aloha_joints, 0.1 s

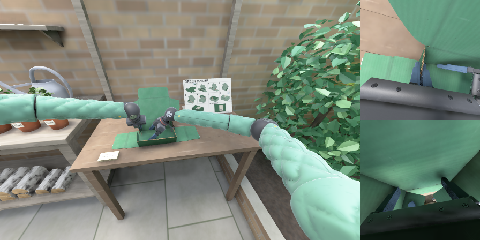R joints 72 30 -84 90 -77 48 -42, 817 88 818, 0 72 -69, -100 0 0, 106. L joints 100 39 -116 104 -116 59 -103, 858 158 855, 47 1 -88, 2 -100 0, 3. Torso joints 604. Base. Head -9 34. Camera 143 -13 1381, 81 -12 -57, -15 -99 0
[1.750, 0.676, -2.024, 1.813, -2.027, 1.035, -1.801, 0.03, 1.254, 0.516, -1.473, 1.574, -1.347, 0.839, -0.729, 0.96, 0.604, 0.000, 0.000, 0.000, -0.149, 0.599]

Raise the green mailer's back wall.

[1.736, 0.675, -2.030, 1.814, -2.005, 1.033, -1.816, 0.00, 1.304, 0.539, -1.492, 1.599, -1.367, 0.897, -0.681, 0.97, 0.602, 0.000, 0.000, -0.001, -0.148, 0.600]
